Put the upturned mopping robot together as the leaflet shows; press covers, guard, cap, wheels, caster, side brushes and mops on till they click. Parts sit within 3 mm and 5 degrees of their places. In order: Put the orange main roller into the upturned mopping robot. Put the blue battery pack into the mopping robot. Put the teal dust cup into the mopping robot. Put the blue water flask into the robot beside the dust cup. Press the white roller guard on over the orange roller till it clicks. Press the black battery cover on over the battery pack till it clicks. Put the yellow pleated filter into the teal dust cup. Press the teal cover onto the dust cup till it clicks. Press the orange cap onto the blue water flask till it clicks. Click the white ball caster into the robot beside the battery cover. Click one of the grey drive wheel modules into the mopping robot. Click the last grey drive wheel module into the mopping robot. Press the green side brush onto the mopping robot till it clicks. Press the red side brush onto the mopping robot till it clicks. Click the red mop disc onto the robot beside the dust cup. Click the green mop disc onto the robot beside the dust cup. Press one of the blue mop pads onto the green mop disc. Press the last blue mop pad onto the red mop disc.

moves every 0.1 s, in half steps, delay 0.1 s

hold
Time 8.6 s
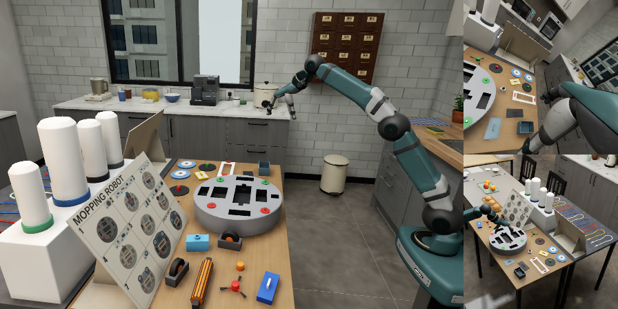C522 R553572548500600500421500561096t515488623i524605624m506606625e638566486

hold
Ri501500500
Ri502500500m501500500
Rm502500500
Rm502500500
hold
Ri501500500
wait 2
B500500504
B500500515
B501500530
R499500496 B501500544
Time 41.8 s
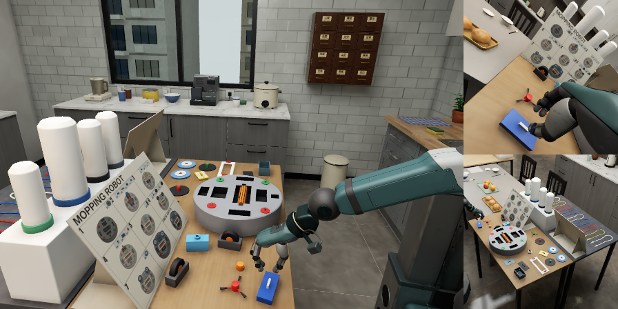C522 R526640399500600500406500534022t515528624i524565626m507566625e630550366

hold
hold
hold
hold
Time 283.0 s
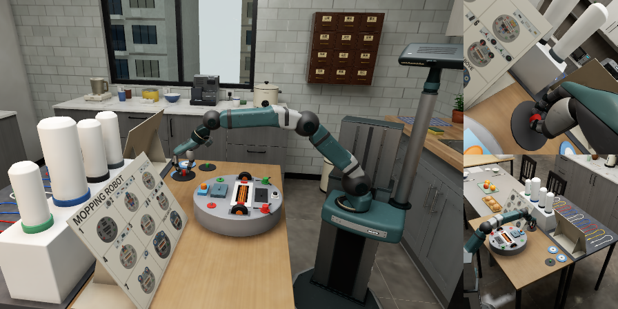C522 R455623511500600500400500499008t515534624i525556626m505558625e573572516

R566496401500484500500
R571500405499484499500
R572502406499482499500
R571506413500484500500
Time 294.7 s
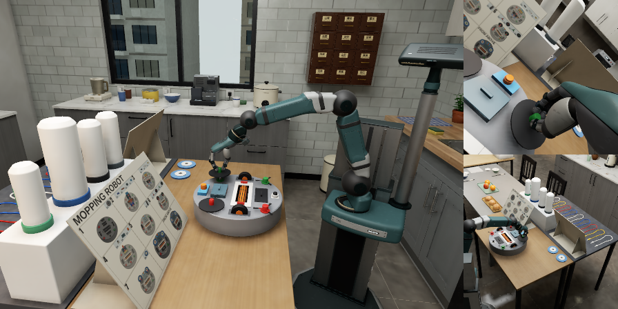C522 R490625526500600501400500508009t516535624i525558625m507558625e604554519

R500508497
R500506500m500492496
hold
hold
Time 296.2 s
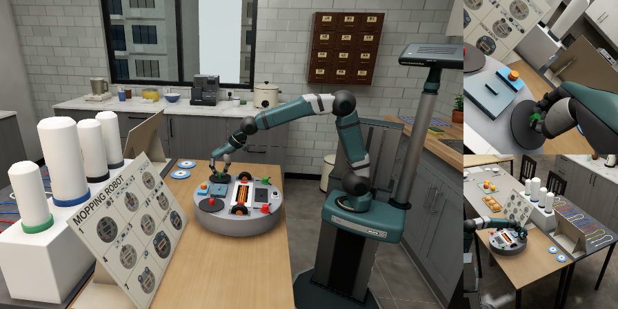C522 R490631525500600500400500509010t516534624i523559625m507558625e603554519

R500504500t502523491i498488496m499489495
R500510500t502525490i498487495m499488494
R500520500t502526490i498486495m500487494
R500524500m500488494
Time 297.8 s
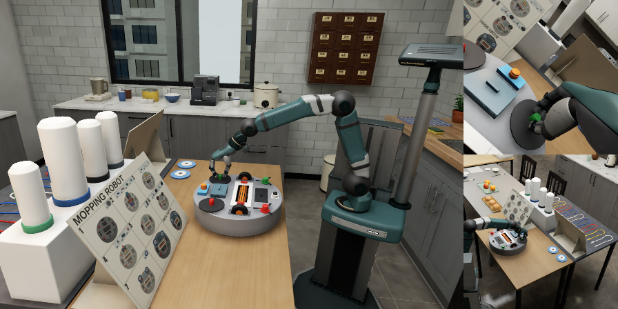C522 R490633525500600500400500509016t517530624i523561625m508560625e603554519

R500496500t500495500i500505500m500507500
R501476499t499484500i501518500m499519500
R505458491500498500500t498473500i501529500m499529501
R520458464500492500500t499466500i500536500m499536501
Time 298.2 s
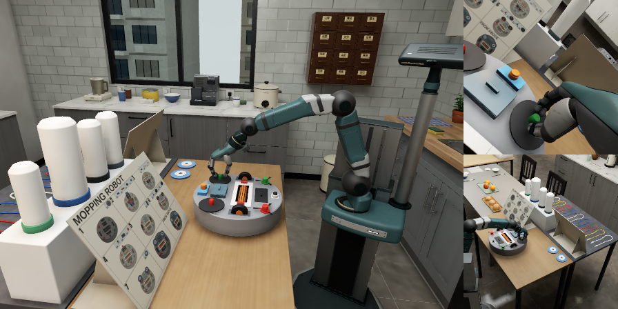C522 R490631525500600500400500509030t517524624i523569625m508569625e604554519

R538470435500486500500t499473499i500526499m499527500
R553480415500482500500i500513498
R558488412500482500500
R562494411500480500500
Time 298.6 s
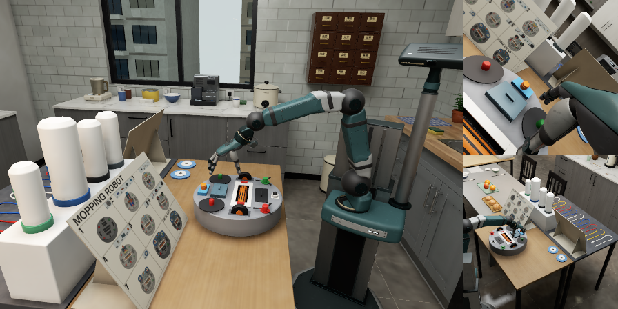C522 R495624516499600500400499503096t515490624i524604625m507604626e612551517

R567496412499480499500
R573496415499480499500
R576498420499480499500
R577498424500480497500
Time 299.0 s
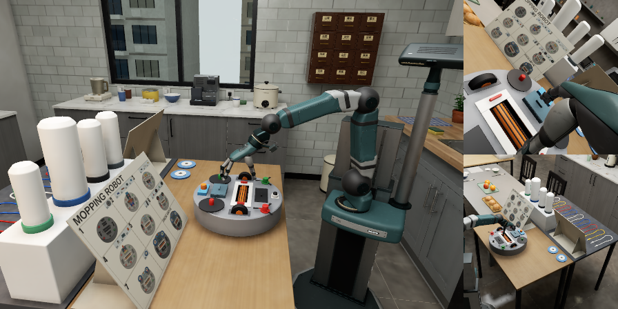C522 R510623497499600500401499487096t515488623i524605624m507606625e624550516

R577500430500480497500
R567500442499484499500
R553500456499488499500
R530500473499492499500
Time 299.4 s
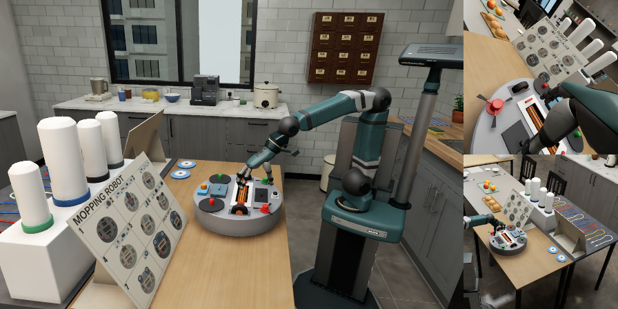C522 R525622484499600500404499473096t515488623i524605624m507606625e635550518

hold
R503502494
hold
hold
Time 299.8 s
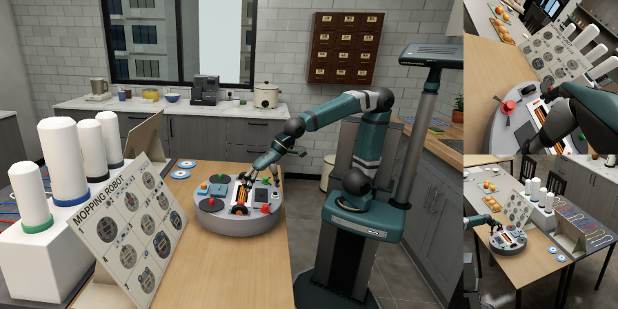C522 R529622481500600500405500470096t515488623i524605624m507606625e638550519

B500500499
B500500495
B500500489
B500500482
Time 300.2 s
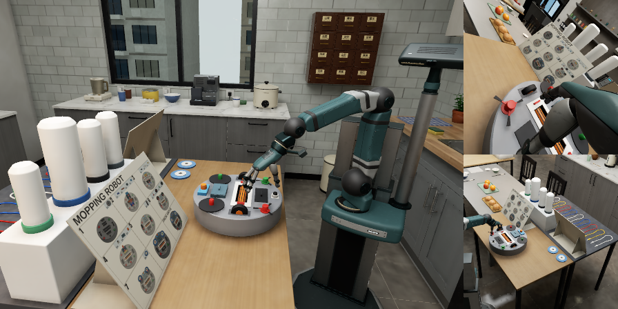C522 R529623481500600500404500471096t515488623i524605624m507606625e638550519

B500500476
R499500502500500500500 B500500470
B501500465
B501500459
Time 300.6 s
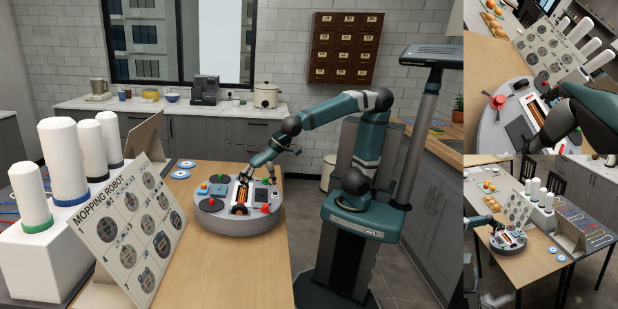C522 R526623489500600500403500477096t515488623i524605624m507606625e637550519

B501500453
B500500448
R501500503 B500500443
B501500439
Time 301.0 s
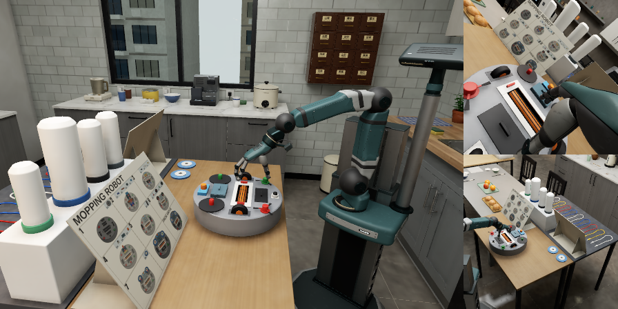C522 R522622504500600500401500490096t515488623i524605624m507606625e636550519

B501500434
B501500430
B501500425
B501500422
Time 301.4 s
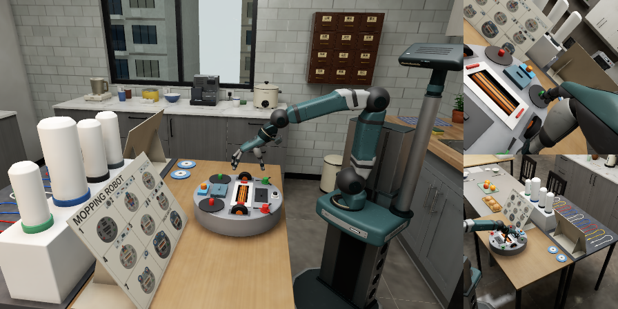C522 R519623526500600500400500509096t515488623i524605624m507606625e634550520

B501500419
B501500418
R500500502 B501500415
B501500413
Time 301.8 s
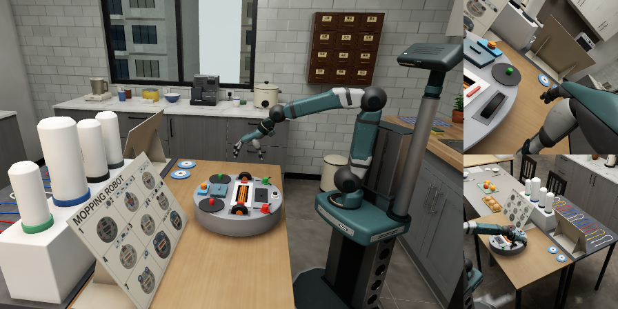C522 R520623550500600500404500529096t515488623i524605624m507606625e631550521

B501500411
B501500411
B501500410
B501500410
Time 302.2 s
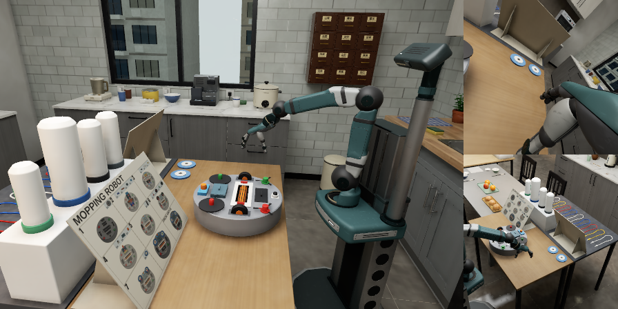C522 R531623582500600500416500554096t515488623i524605624m507606625e629550523

B501500411
B501500412
B501500412
B501500414
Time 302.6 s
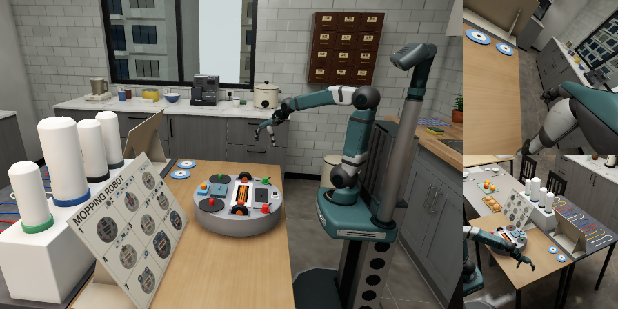C522 R548623608500600500433500574096t515488623i524605624m507606625e628550525

B501500417
B501500419
B501500422
B501500425
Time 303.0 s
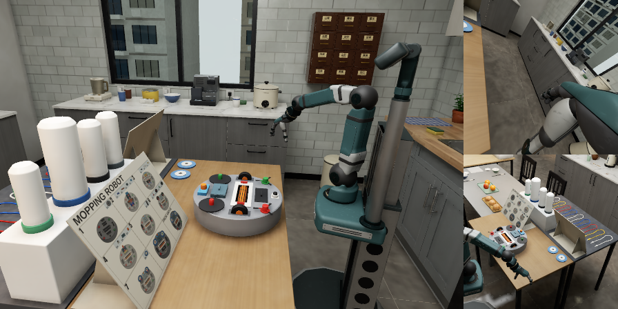C522 R569623627500600500453500588096t515488623i524605624m507606625e627550528

B501500429
B501500434
B500500439
R500498500 B500500443
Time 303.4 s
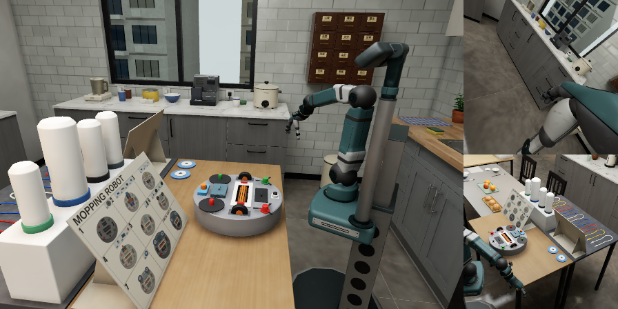C522 R588623638500600500470500595096t515488623i524605624m507606625e627550530

B501500447
R500500500 B501500453
B501500458
B500500464
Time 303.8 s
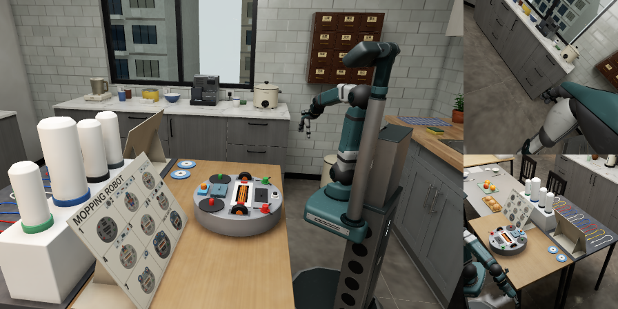C522 R608622645500600500487500599096t515488623i524605624m507606625e627550531

R500500500 B500500470
B500500476
B501500482
R498500499 B500500489
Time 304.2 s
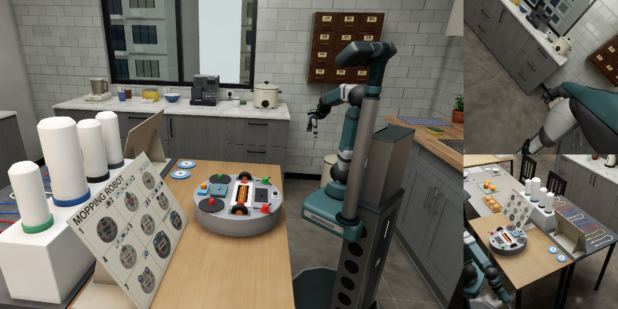C522 R619622647500600500496500600096t515488623i524605624m507606625e627550532

B500500494
B506500490
B517500478
B525499465
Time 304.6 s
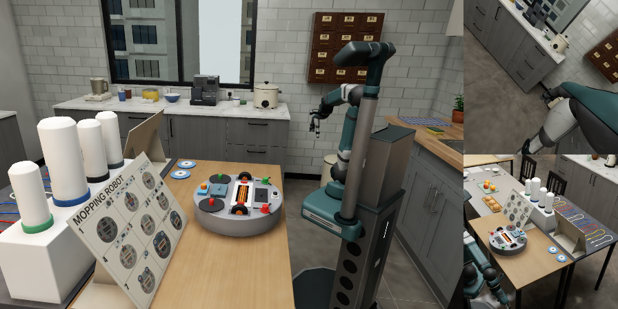C522 R622622648500600500499500600096t515488623i524605624m507606625e627550533

R500502504 B525499463
B516500476
hold
R500498496
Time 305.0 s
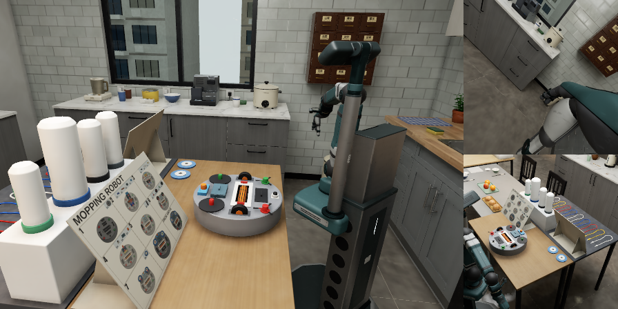C522 R627623657500600500508500600096t515488623i524605624m507606625e621550541

hold
hold
hold
hold
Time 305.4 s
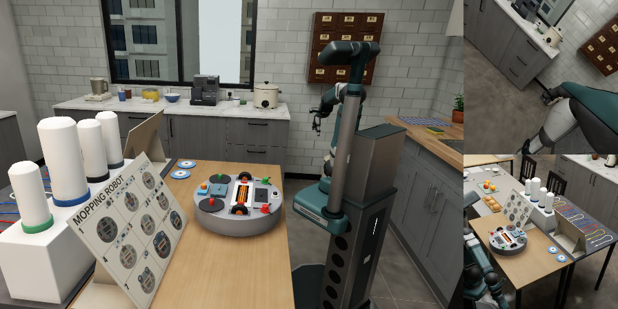C522 R627623656500600500508500600096t515488623i524605624m507606625e621550541

hold
R478500513500494500500
R452500527500486500500
R425500540500480500500
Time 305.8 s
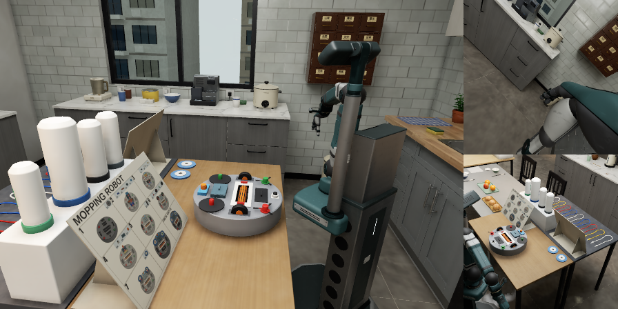C522 R625622657500600500506500600096t515488623i524605624m507606625e621550542

R407500544500478500500
R393500541500476500500
R386500536502474501500
R381500532502474501500
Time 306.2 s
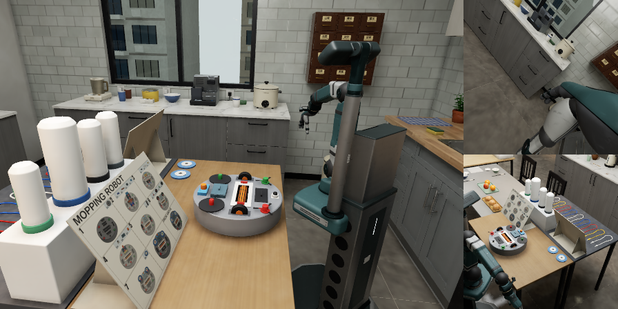C522 R608623665500600500491500600096t515488623i524605624m507606625e622549551

R378502529501476503500
R378502523499476502500
R375502513499476502500
R376502507501476503500
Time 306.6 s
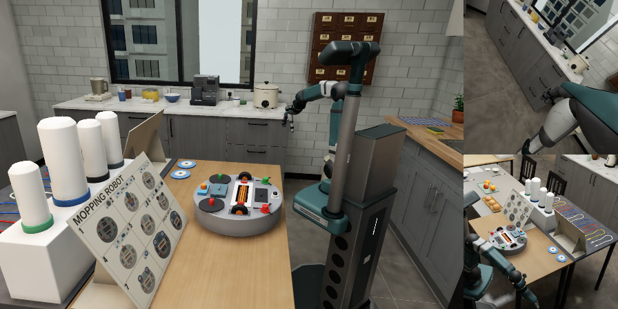C522 R588623671500600500475500597096t515488623i524605624m507606625e618550562

R375502502501478503500
R375502496501478503500
R376504490499478502500
R376504483500478500500
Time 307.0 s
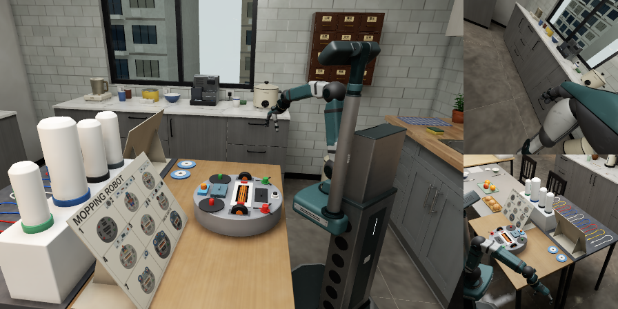C522 R563623673500600500460500591096t515488623i524605624m507606625e612553570

R377504480502478501500
R379504476501478503500
R379504470501480503500
R381506464499480502500
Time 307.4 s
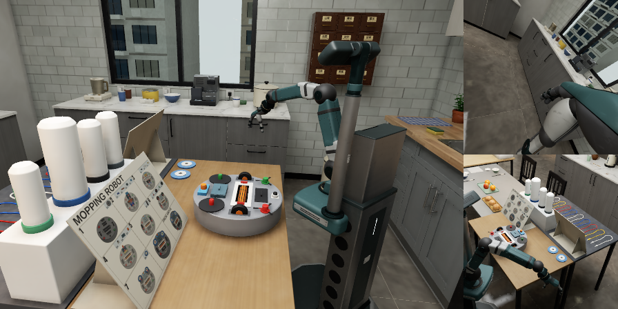C522 R536624670500600500444500583096t515488623i524605624m507606625e604556576

R385506459500480500500
R386508455500480500500
R388508452502480501500
R390508446501480503500
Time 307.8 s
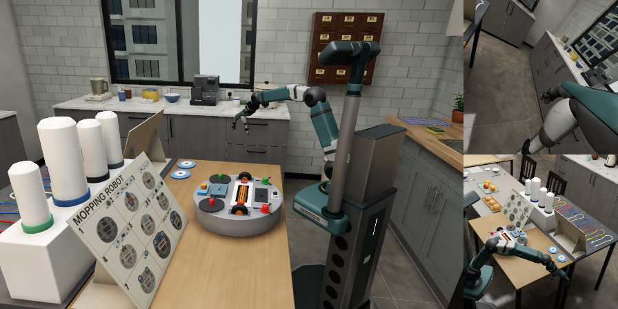C522 R513626663501600500432501573096t515488623i524605624m507606625e594560579

R394510441499480502500
R395510437499482502500
R399512434499482502500
R400512431499480502500
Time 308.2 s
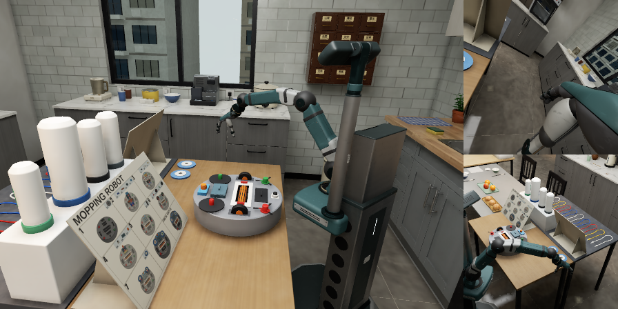C522 R491628651500600500423500563096t515488623i524605624m507606625e583565580

R403514428500480500500
R407516424499482502500
R412516422499482502500
R415518419499482502500
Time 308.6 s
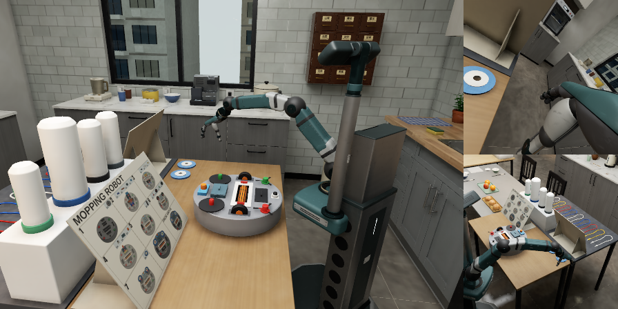C522 R471630637501600500415501552096t515488623i524605624m507606625e573572579

R416524417499482502500
R421530415499484502500
R425534414499484502500
R434542420499484502500
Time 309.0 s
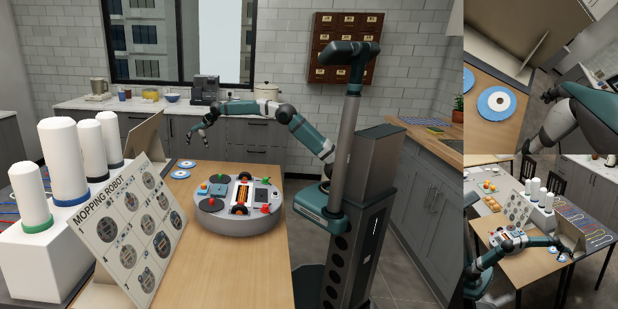C522 R454635620500600500409501541096t515488623i524605624m507606625e562580576

R445550430500486500500
R466550453
R484542475499496502500
R495526492
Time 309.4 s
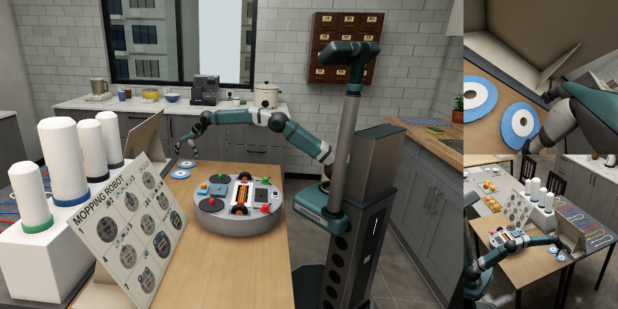C522 R442645607501600500405501533096t515488623i524605624m507606625e554588572

hold
hold
hold
hold
hold
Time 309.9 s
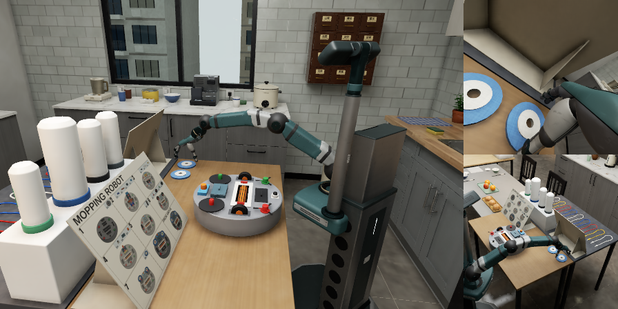C522 R442648606500600500405500532096t515488623i524605624m507606625e554588572

hold
R504512500
R504524500
R504530501500500500500
R502528501
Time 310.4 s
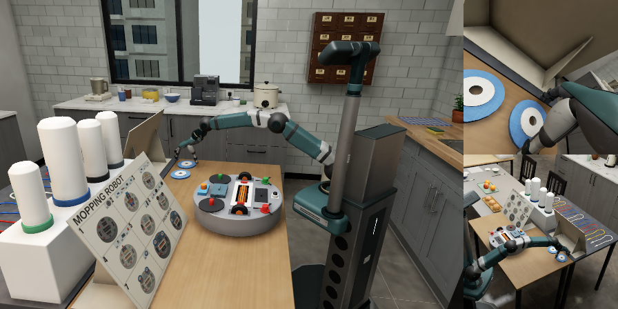C522 R442651606500600500405500532096t515488623i524605624m507606625e554588572

R502524501
R500518500
hold
hold
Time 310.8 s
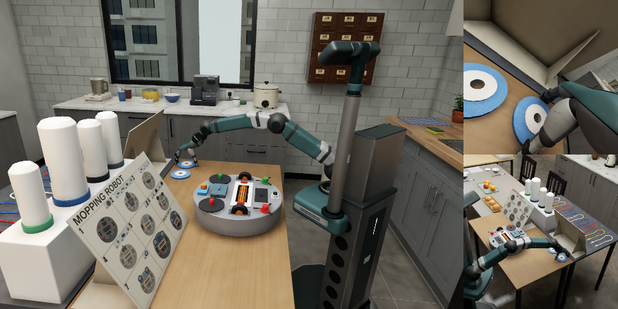C522 R442655606499600500405499532096t515488623i524605624m507606625e554589572

hold
Rt500510502i500493501m500494501
R500506500t500510501
Ri500493501
Rt500501500i500500501m500494500
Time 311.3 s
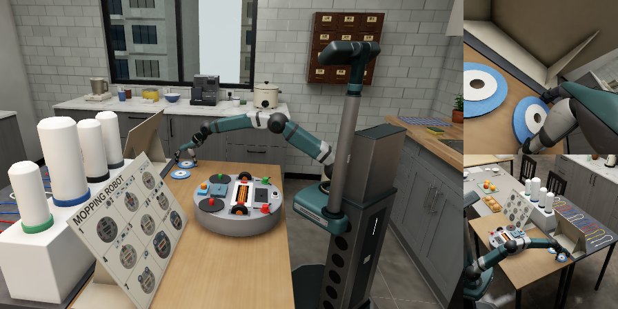C522 R442655606499600500405499532094t515494624i524601625m507605625e554588572

Rt500500501
Rm500494501
Ri500501500m500493501
hold
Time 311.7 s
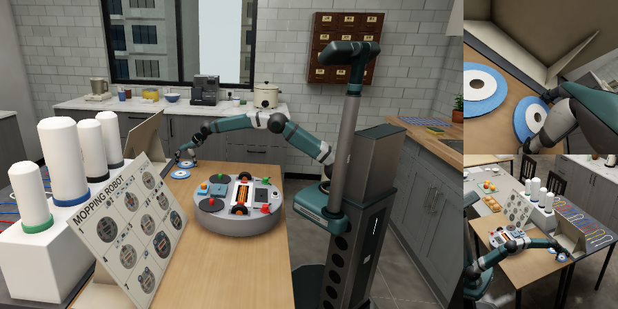C522 R442655606499600500405499532094t515494624i524602625m507602624e554589572

hold
Rt500508502i499497501m500495501
Rt500518502i499493502m499491501
Rt501526502i499489503m499486501
hold
Rm500485501
hold
Ri500489503
hold
R501504498
R501484496
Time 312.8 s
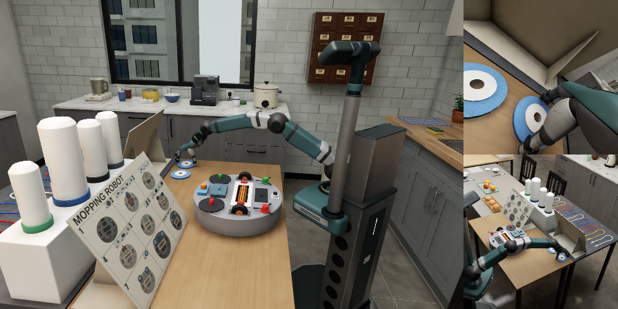C522 R442655606499600500405499532090t515496625i524601626m507601625e554589572

R503460493
R507430477500496500500
R512418457500494500500
R517422436500492500500t500525502i500491502m500488500
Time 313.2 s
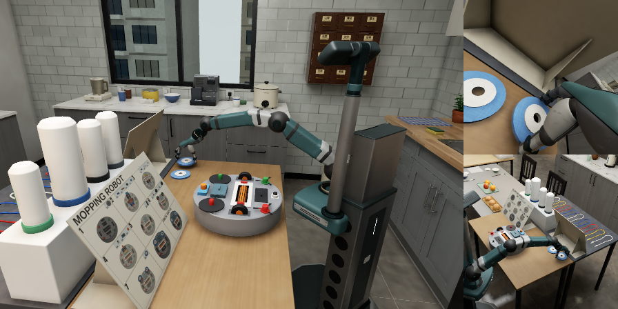C522 R443648604499600500405499531089t515496625i524600626m507600625e555586571

R525436422499490497500
R529446411500488500500
R533456406500486500500
R539464401500486500500
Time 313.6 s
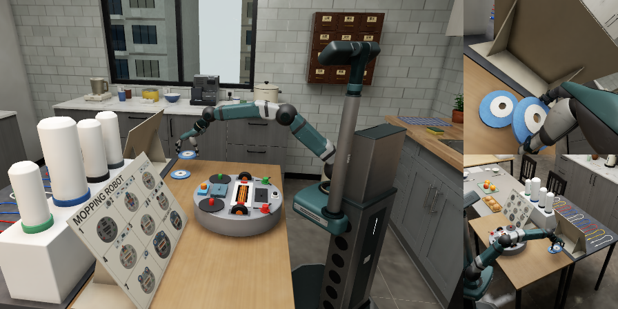C522 R447634589499600500403499524089t515495625i524599626m507600625e563575564

R542472400499486497500
R545478402499486497500
R547480402500484500500
R554484403500484500500
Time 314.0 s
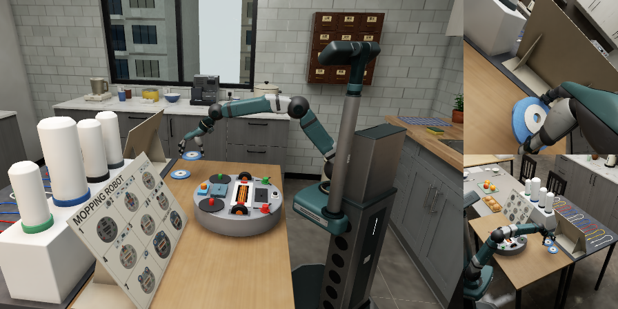C522 R456628569500600500401500514089t515495625i524599626m507600625e573565556

R557486404500484500500
R560490407498484499500
R564492409498484499500
R568494410499484497500
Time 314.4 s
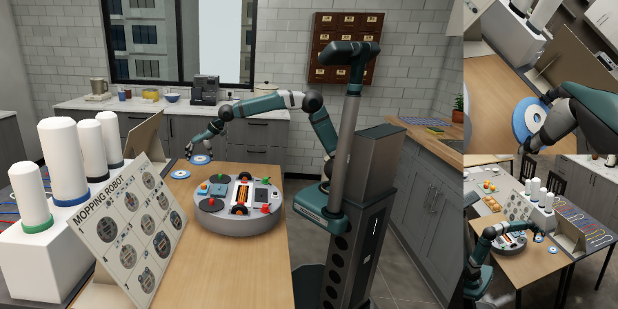C522 R468625550499600500400499503089t515495625i524599626m507600625e585558550

R571496413499484497500
R571498420500484500500
R565500430500486500500
R549502448498490499500
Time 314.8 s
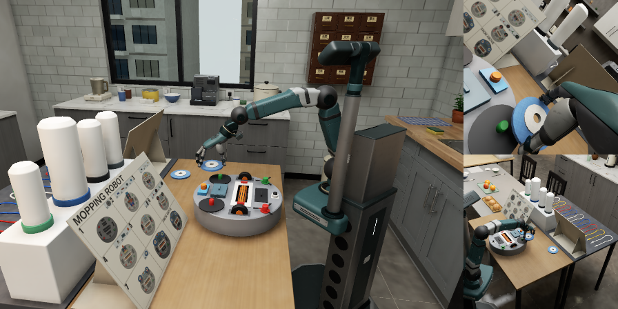C522 R482624533498600500400498491089t515495625i524599626m507600625e598553547

R532506467499494497500
R515510482501496498500
R505510491
R500508496
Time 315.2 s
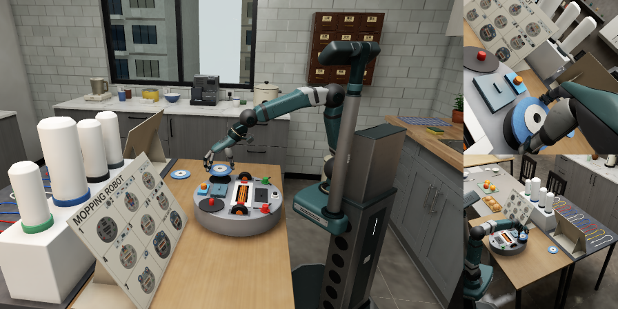C522 R490625525499600500401499485089t515495625i524599626m507600625e603552546

hold
R500502500t502526502i499492502m499488500
hold
hold
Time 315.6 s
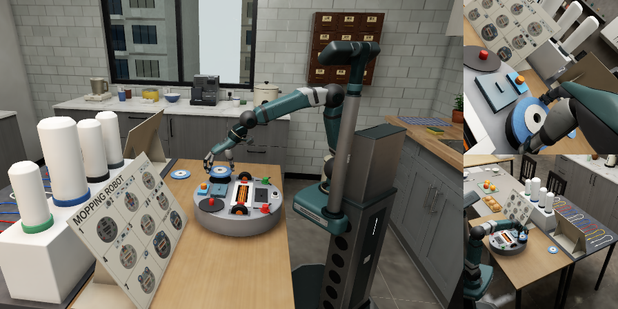C522 R490626525499600500401499485089t515495625i524599626m507600625e603552546

hold
hold
R500500500498502499500
R500502500497504501500
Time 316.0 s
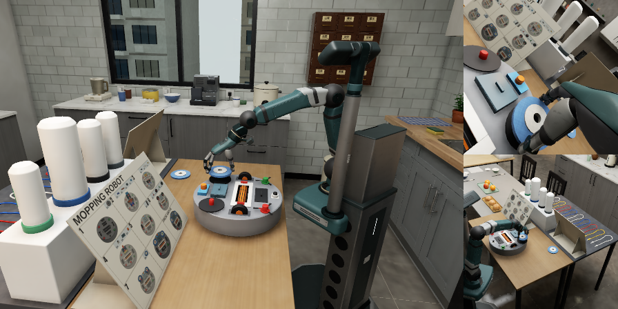C522 R490626525499600500401499485089t515495625i524600626m506600625e603552546

R502502501497504501500
R501502503497504501500
R501502503498504499500
R500504500498504499500
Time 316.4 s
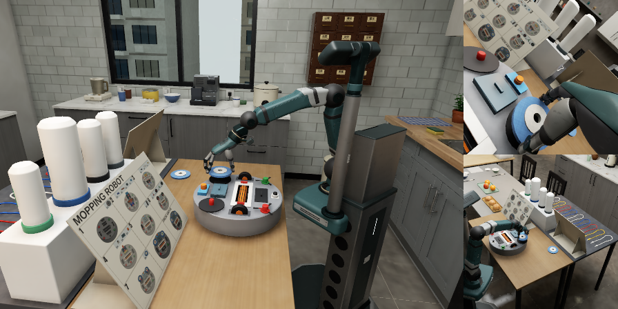C522 R490627525499600498401498488089t515495625i524600626m506600625e603552546

R500508500
R500510500498502499500
R500512500t500526502
R500510500
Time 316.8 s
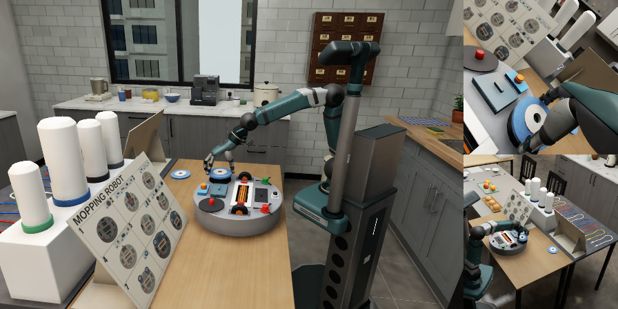C522 R490629525499600496401499490089t515495625i524600626m506600625e603552546

R500506500
hold
R502500501
hold
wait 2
